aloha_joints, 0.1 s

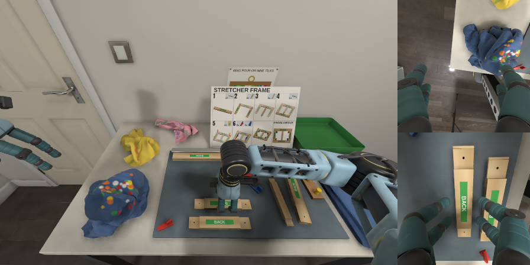R joints 66 48 -78 131 74 -95 -91, 341 -127 862, 1 0 -100, -99 16 -1, 40, tips 18 -28 131, 19 28 131, -19 28 131, -19 -28 131. L joints 118 77 -91 107 -76 113 -58, 399 372 1082, 0 0 -100, 0 -100 0, 112, tips 19 66 131, 19 -66 131, -19 -66 131, -19 66 131. Torso joints 650. Base. Camera 136 -11 1358, 74 -11 -66, -14 -99 0
[2.053, 1.348, -1.586, 1.864, -1.324, 1.972, -1.005, 1.00, 0.019, 0.066, 0.131, 0.019, -0.066, 0.131, -0.019, -0.066, 0.131, -0.019, 0.066, 0.131, 1.155, 0.842, -1.363, 2.281, 1.284, -1.665, -1.589, 0.36, 0.018, -0.028, 0.131, 0.019, 0.028, 0.131, -0.019, 0.028, 0.131, -0.019, -0.028, 0.131, 0.650, 0.000, 0.000, 0.000]

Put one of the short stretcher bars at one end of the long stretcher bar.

[2.053, 1.348, -1.586, 1.865, -1.324, 1.972, -1.004, 1.00, 0.019, 0.066, 0.131, 0.019, -0.066, 0.131, -0.019, -0.066, 0.131, -0.019, 0.066, 0.131, 1.149, 0.839, -1.371, 2.273, 1.276, -1.659, -1.592, 0.37, 0.018, -0.028, 0.131, 0.019, 0.029, 0.131, -0.019, 0.028, 0.131, -0.019, -0.028, 0.131, 0.650, 0.000, 0.000, 0.000]
